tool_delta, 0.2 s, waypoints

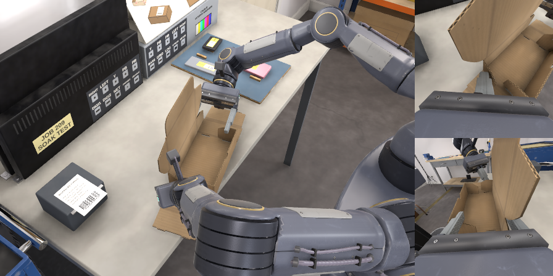R 31 815 802, -30 33 -89, -95 2 32, 93. L -60 830 594, -24 72 65, 94 0 35, 0. Base. Camera 875, 2 74 68, 100 -3 0

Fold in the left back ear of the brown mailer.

R491500503498499498499 L522530520513496485500 B500500500
